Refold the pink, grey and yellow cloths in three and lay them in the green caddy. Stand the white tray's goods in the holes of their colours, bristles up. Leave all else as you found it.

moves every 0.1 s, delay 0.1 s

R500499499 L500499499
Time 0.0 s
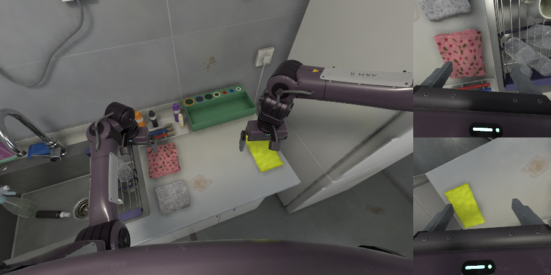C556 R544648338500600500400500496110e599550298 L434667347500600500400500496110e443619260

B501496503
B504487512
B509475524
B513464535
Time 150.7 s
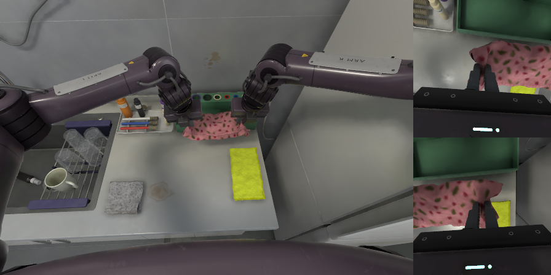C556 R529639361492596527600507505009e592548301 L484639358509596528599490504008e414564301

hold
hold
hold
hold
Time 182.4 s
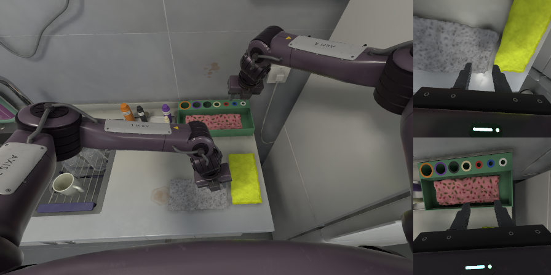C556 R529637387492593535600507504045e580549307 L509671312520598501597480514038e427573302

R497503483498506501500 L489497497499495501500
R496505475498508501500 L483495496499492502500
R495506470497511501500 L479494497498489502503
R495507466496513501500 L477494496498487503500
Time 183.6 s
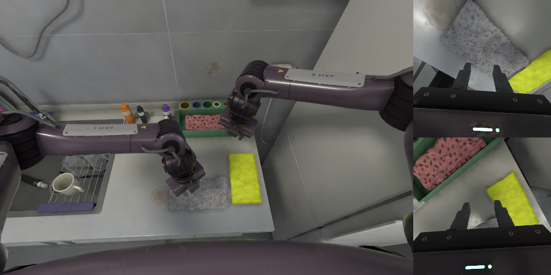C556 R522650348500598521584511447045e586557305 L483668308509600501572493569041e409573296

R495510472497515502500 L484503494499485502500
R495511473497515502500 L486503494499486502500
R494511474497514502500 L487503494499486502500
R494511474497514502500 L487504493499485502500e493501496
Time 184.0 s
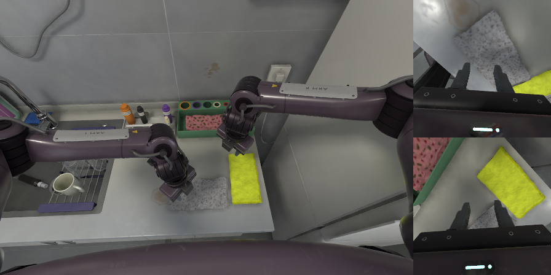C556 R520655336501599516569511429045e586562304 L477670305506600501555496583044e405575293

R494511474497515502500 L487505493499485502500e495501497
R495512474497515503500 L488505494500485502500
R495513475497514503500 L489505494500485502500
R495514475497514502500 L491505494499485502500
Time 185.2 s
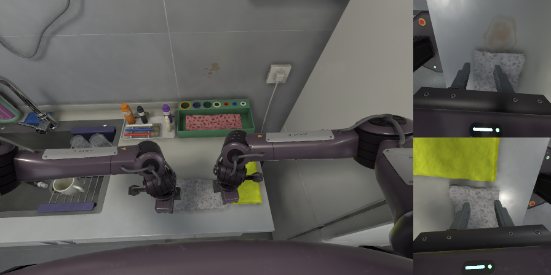C556 R515678304500600506510506401045e584581299 L467679301500600505499495600044e400580287

R500512487500507501500 L499505498502495500500
R500506493500504500500 L500502499501497499500
hold
L500500499500500500500
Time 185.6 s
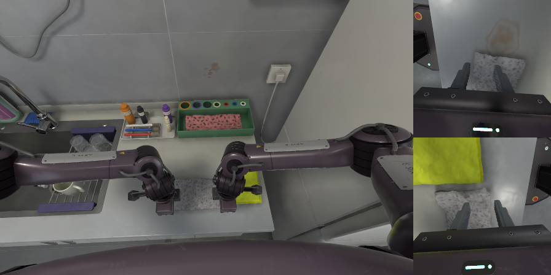C556 R514681302500600506504506400045e584584297 L467681301500600506495494600044e399581286

hold
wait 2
R501499499
L501499500
hold
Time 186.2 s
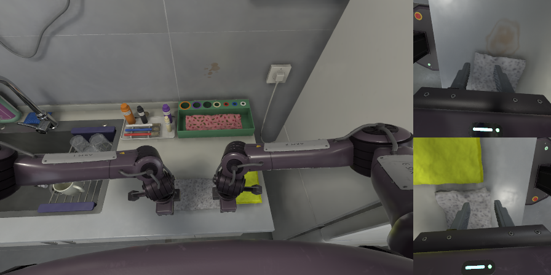C556 R515681302500600506504506400045e584584297 L467681301500600506495494600044e399582286

hold
hold
R500509499 L501508498
R500517498 L501517498
R500519498501499501500 L501518498
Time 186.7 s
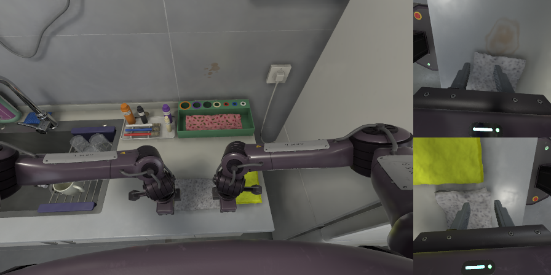C556 R515685302500600506504506400045e583586297 L467685301500600506496494600044e400583285

R500515499 L500515499
R501511499500500500500 L500511498
R501507499 L500507499
R500504499 L500504500
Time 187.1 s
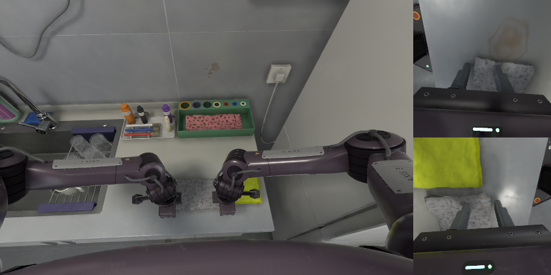C556 R514690302500600506505506400045e582588295 L467690301500600506496494600044e401586285

R500502499 L501502499
hold
L500500499
hold
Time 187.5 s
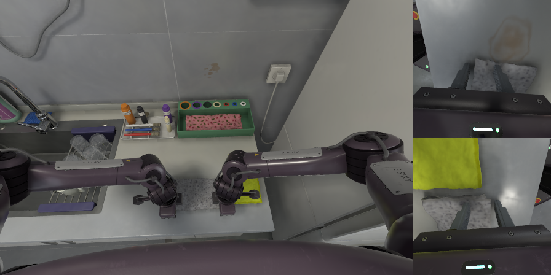C556 R514691302499600506505506400045e582588295 L467691301500600507496494600044e401586285

hold
R500501500500500500496 L500500500500500501496
R500501501 L500500501
R500500502 L500500502
L500500502
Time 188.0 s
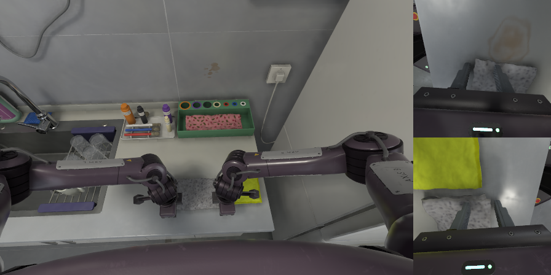C556 R514691303499600506505506400045e582588296 L467691301499600506496493600044e402586285

R500500502499501500500 L500499502499499500500
R500500501497501500496 L500499501497499500496
hold
R500500499499500500496 L500499499499501500496
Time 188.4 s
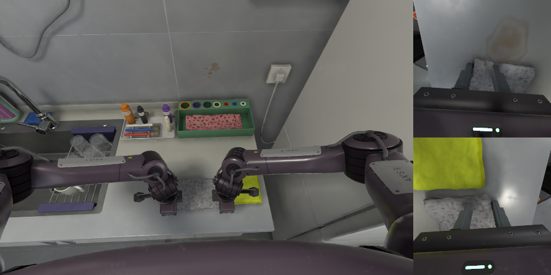C556 R514691303499600504504504400033e582588296 L467690302499600504495496600032e403586286

hold
L500500499500500500500
hold
hold
L500500499
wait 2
R501500499495499499496 L500500500496500499496
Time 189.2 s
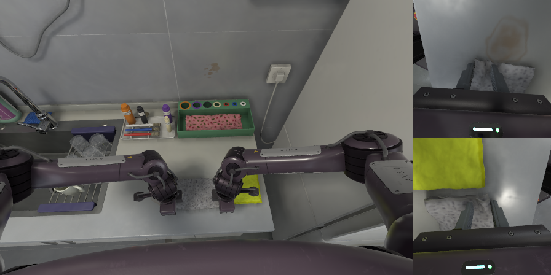C556 R514691303499600504504504400033e582588296 L467690302499600504495496600032e403586286

R501499500491499499500 L500499501491500499500e507497507
R500500501492499499500 L499499502492500499500
R500500502494500500500 L500500502494500500500
R500500501496500500496 L500500502496500500500
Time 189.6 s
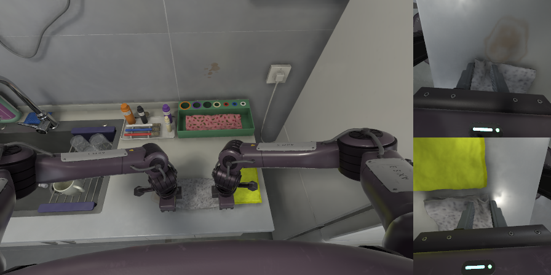C556 R514690305500600492505492400025e579587297 L467690303500600492495508600028e405585288

R500501501 L500501501498500500496
R500501500499500500496 L500501500499500500500
R500501499499500500500 L500501499499500500496
hold
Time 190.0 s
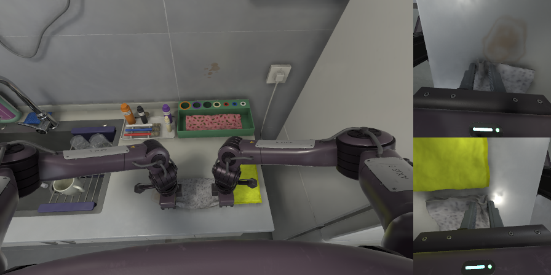C556 R514690305501600491505491401021e579587298 L467690304501600491495509599020e405585288

hold
R500501497500500500504 L500501497501501500504
R500501496500500500509 L500501496502501501509
R500501495 L500501496
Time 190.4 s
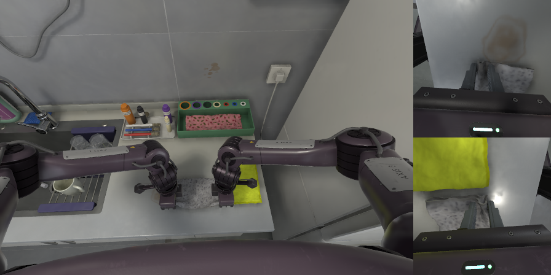C556 R514690305501600491505491401021e579587297 L467690303500600492496508600020e405585288

R500501495501500500513 L501501495500500500513
R501501495 L500501496
R501501497 L500501496500500500500
hold
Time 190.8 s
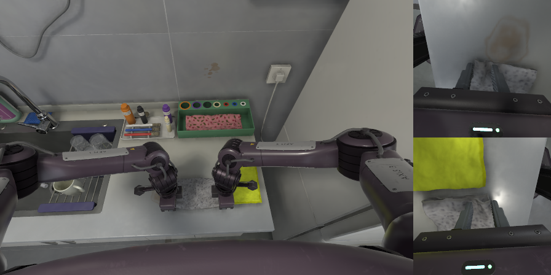C556 R514690304501600493505493400034e579588297 L467690302500600493496507600033e405585288

hold
hold
R501501498498501500496 L500500499499500500496
R501501499497501500500 L500500500498500500500
R501501500 L500500501497500500500
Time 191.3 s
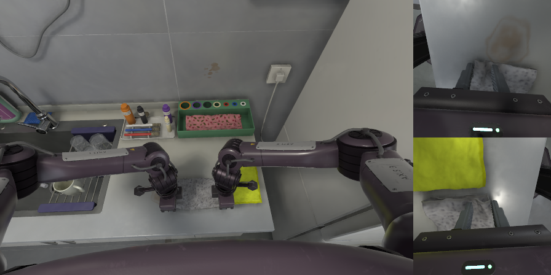C556 R514690304500600491504491400034e579588297 L467690302500600492496508600033e405585288

R501501501498500500500 L500500501
R500501501497500500496 L500501502498500500496
R500501501 L500501502
R500501500499500500496 L500500501499500500496
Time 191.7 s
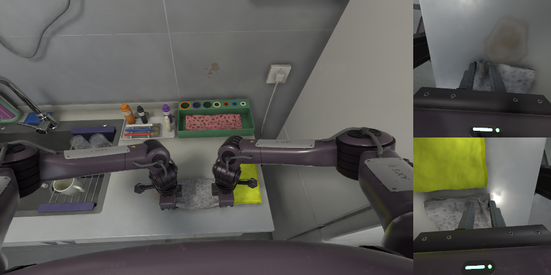C556 R514690305500599488504488401026e578588298 L467690303500599489496511599025e406585289

hold
R501501499500500500497
hold
hold
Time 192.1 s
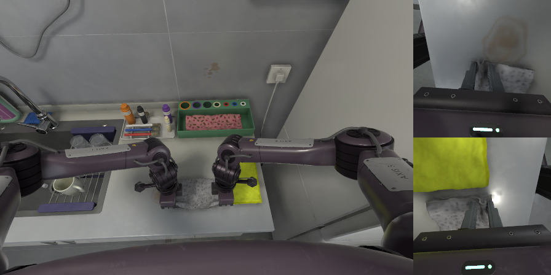C556 R514690305500599488504488401019e578587298 L467690303500599488496512599021e406585289

R501502499501500500496 L501501500503499500496
R501502500503500500500 L501501501504499500500
R501501500504499499496 L500501501504500500496
R501502500503500499500e499498502 L500501502503500501500
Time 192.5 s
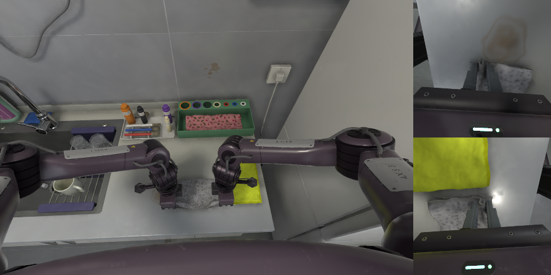C556 R514690306501600492505492400011e579587297 L467690304501600493495507600013e405585288

R500501500502500500497 L500501502502500501497
R500501501
R501501500501500500497 L500500500501500500497
hold
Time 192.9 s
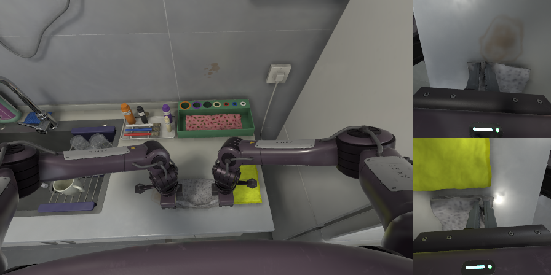C556 R514690306501600494504494400003e579587298 L467690305500600495495505600004e405585288

L500500499500500500497
hold
hold
R501497500500500500506 L500497501
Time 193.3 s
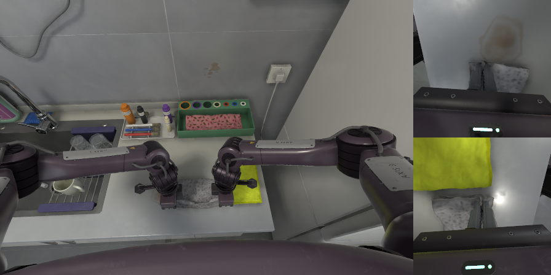C556 R514690306501600494504494400003e579587298 L467690305500600495495505600003e405585288

R501493501501500500500 L500492502501501500500
R500489503 L501487503502501499506
R499485504502500501500 L500484504
R500482506503500501500 L499482506502500500500
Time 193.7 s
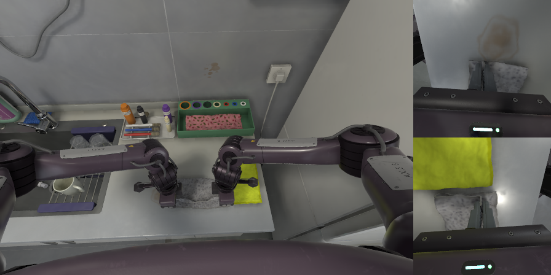C556 R514686307500600496504496400003e580585298 L467685306501600496496504600003e403583288

R500481508503499500500 L500482508503500500500
R500481510 L500482510
R500484511501500500500 L499484511501500501500e502490507
R499486513 L500486512
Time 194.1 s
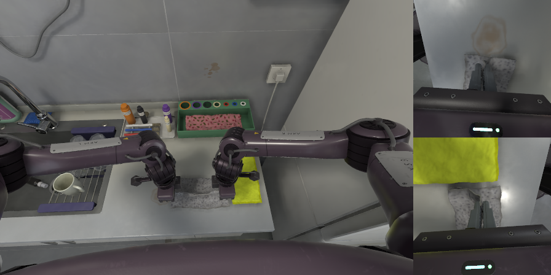C556 R514679311500600499505499400003e582581300 L467678310501600499496501600003e402579290

R499488512 L500488512
R499491510 L500491511
R500494507 L500494507
R500497503 L500497503
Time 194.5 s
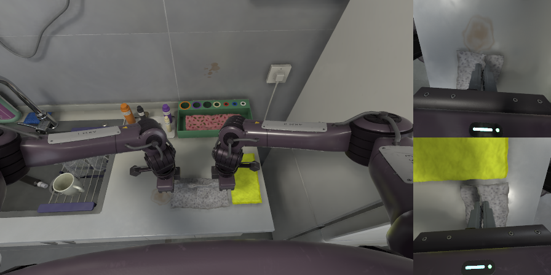C556 R514674317500600499505499400003e581579301 L467674316500600499496501600003e403577291

hold
hold
hold
R500495504501500500500 L500495504501500500500
R499490510502500500500 L499490510502500500500
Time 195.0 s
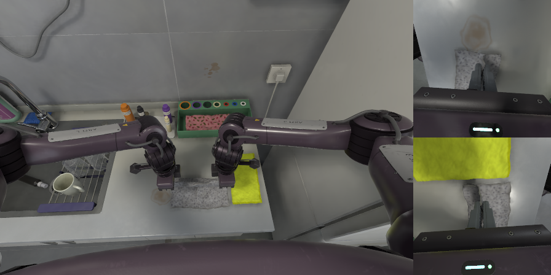C556 R514674317500600499505499400003e581578301 L467673316500600499496500600003e403576291

R499488515503500500500 L499488515503500500500
R499488519504501500500 L498489518504499500500
R499491523504501500500 L498492523504499500500
R499496527504500500500e492493506 L499496526504500500500
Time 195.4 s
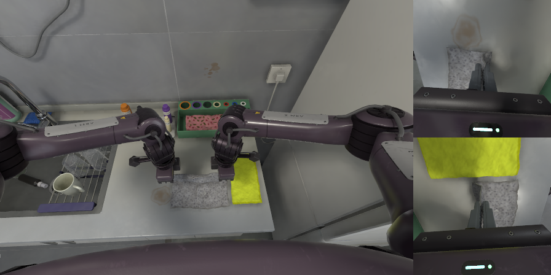C556 R513669325500600504504504400003e580576303 L466669324500600504495496600003e403574292

R498501529504500500500 L499500528504500500500
R498504529504500500500 L498504529505500501500
R499507527504500500500 L499508528504500501500
R499511525504500501500 L499511525503500500500
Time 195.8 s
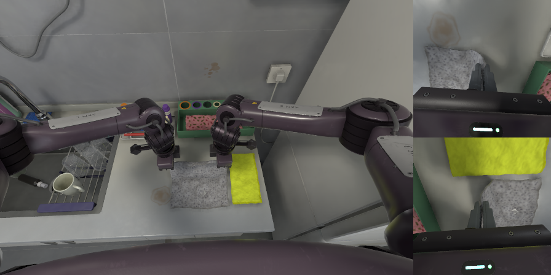C556 R513670338500600510504510401003e576574304 L465670337499599510495490599003e407574295

R499517522504500501500 L499516521504500500500e513504505
R500520519503500500500 L499521519e515506505
R499521515 L499521515502500500500
R499519511 L499519511
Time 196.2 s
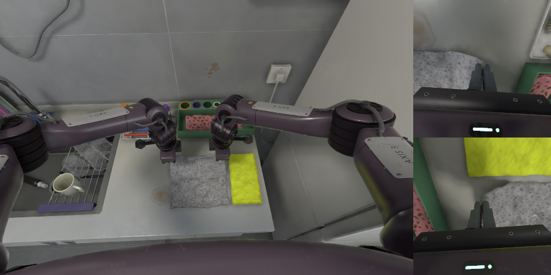C556 R512678348500599513504513401003e570578305 L465678347499599514495486599003e413577296

R500515508 L500515508
R500512504 L500511505
R500506501 L499506501
R501501500501500500500
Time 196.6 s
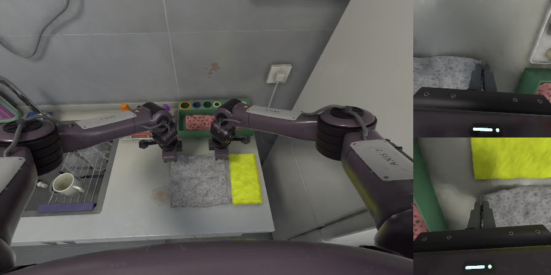C556 R512685352499599514504514401003e566580304 L465685350499599514495486599003e416579296

R501499499 L500499499
hold
hold
hold
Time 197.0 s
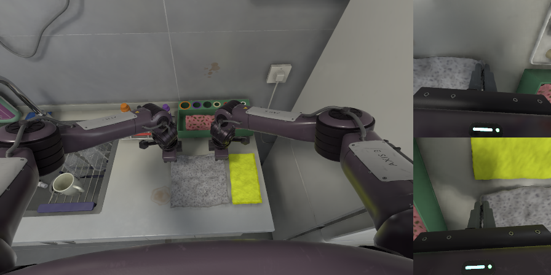C556 R512685352500599514504514401003e567580304 L465685350499599514495486599003e416579297

R501497496499500500500 L501497496499500500500
R501494493498500500500 L502495492498500500500
R502493490497500500500 L503493489497500500500
R502493487496499500500 L503493486496500500500
R503494483495499500500 L503494483495500500500
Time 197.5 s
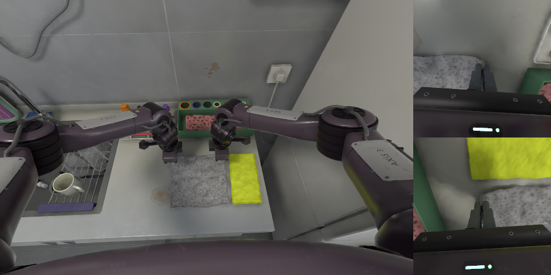C556 R513682348499600510505510401003e569579304 L466682346499600510495490599003e416578297

R503495481495500500500 L503495481495500499500
R503497480495500500500 L502497480495500499500
R503500480496500500500 L502500480496500500500
R503503480497500500500e501501500 L502502480497500500500
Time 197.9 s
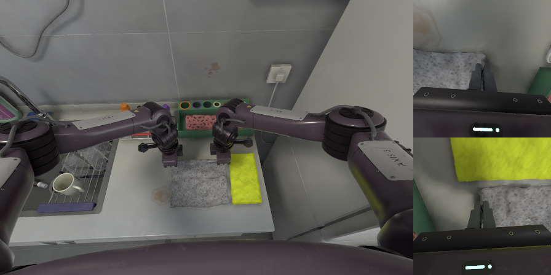C556 R514681341499600503505503400003e572580303 L466681339500600503495497600003e414579296

R502505481497500499500 L503504481497500500500
R501506484496500499500 L502507483496500500500
R502507486496500500500 L501508486496500500500
R502507489497500500500 L501507490496500500500
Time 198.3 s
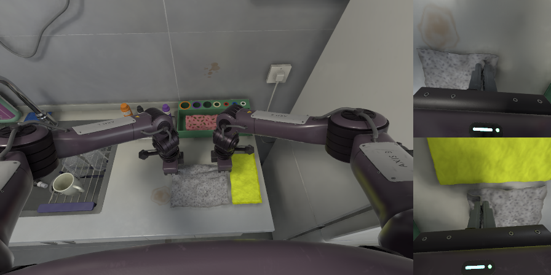C556 R514684334500600498505498400003e572581303 L467684332500600498495502600003e414581295

R501506492497500500500 L501505492
R500503495 L501503495499500500500
hold
hold
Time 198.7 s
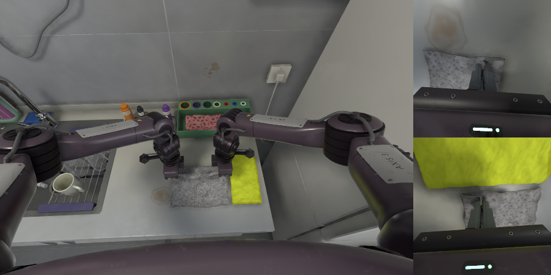C556 R515686331500600495505495400003e572582302 L468686329500600495495505600003e415582295

hold
hold
hold
L500498499
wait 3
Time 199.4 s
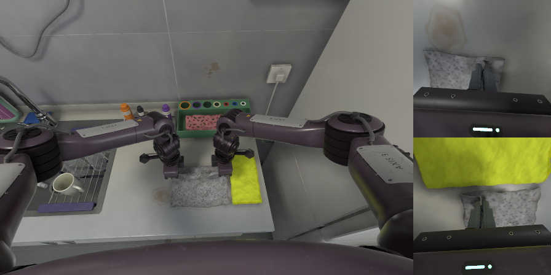C556 R515686331500600495505495400003e572582302 L468686329500600495495505600003e414582294

R501501497499500500500 L500501496499501499500
R501502495 L500503494498501499500
R500502494499501500500 L499503494
R500502495499501500513 L500502495500500500513
R500501496500500500500 L500501495
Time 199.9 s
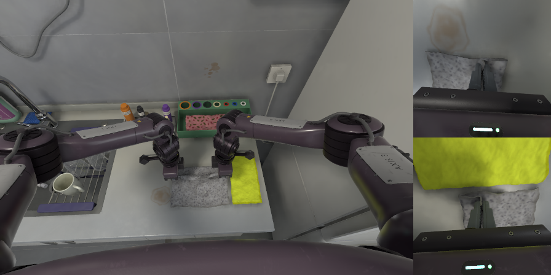C556 R515687329500600493504493400003e571583302 L467687328501600493496507600003e414583294

R501499495500500500525 L500499495500500500525
R501498494 L500498494e501497502
R500497493500500500524 L501497493500500500521
R501495490501500500500 L501495491501500501500
